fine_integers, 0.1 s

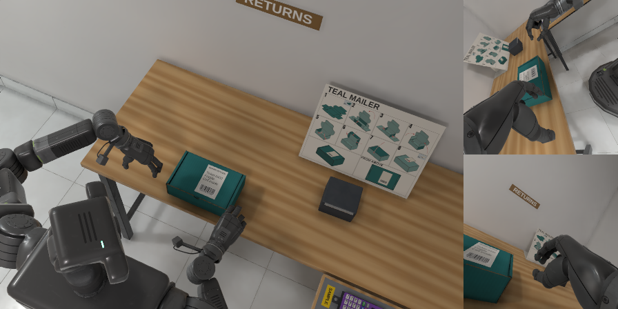R 413 -149 948, 74 -1 -67, 66 -17 73, 17, tips 15 31 124, 24 62 125, 6 62 125, -10 40 66, -21 39 60. L 426 184 964, -3 10 -99, -25 96 10, 80, tips 15 1 124, 24 -95 126, 6 -95 125, -10 -40 66, -21 -39 59. Base. Camera -157 -322 2257, 50 17 -85, 40 -91 5
41290,-14857,94828,18942,15834,8283,1650,1487,3067,12386,2366,6193,12527,616,6243,12512,-971,4033,6601,-2100,3868,6002,42649,18358,96353,3989,-30978,-1606,8032,1494,63,12434,2384,-9460,12553,633,-9477,12540,-976,-4018,6629,-2090,-3890,5926,0,0,0

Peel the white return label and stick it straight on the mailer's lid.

done
